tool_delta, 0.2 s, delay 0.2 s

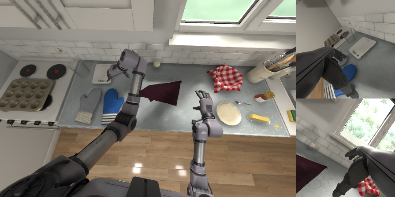R 328 631 233, -1 80 60, 11 -59 80, 96, tips 15 -12 123, 26 105 124, 5 106 125, -16 106 122, -40 102 103. L -191 565 386, 0 100 3, 98 0 -18, 96, tips 15 12 123, 26 -105 124, 5 -106 125, -16 -106 122, -40 -102 103. Base. Camera 797, 0 93 36, 100 0 0

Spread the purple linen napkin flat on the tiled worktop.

R561490541515521476500t500500500i500500500m500500500r500500500l500500500 L500501500500500500500
